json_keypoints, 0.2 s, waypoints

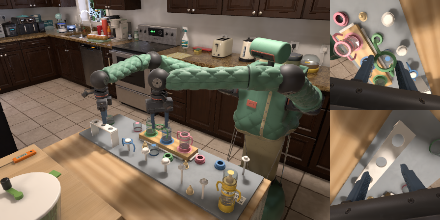R 896 -545 143, 0 0 -100, -65 -76 0, 65. L 851 -209 203, 0 0 -100, 76 -65 0, 46. Base. Camera 1521 376 721, -69 -57 -45, -63 78 -1
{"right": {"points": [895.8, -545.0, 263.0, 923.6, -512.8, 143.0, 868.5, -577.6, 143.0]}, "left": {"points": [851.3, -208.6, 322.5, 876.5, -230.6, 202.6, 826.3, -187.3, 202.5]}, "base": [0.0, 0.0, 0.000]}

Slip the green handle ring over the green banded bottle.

{"right": {"points": [895.9, -544.6, 263.1, 923.7, -512.6, 143.1, 868.6, -577.4, 143.2]}, "left": {"points": [822.5, -250.2, 341.9, 845.7, -270.9, 222.0, 799.1, -230.7, 221.8]}}
